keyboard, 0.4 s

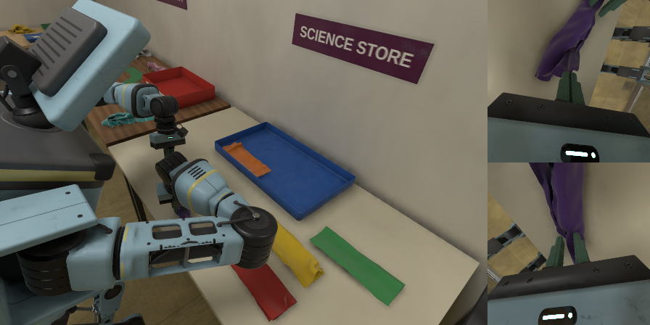R -194 676 618, -6 98 21, 96 0 28, 19. L -249 617 767, 2 95 -31, -78 -18 -60, 2. Base. Camera 714, 1 62 79, 100 -2 0

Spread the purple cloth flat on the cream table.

R> r3 s2 i1 z2 L> d1 r3 s2 l1
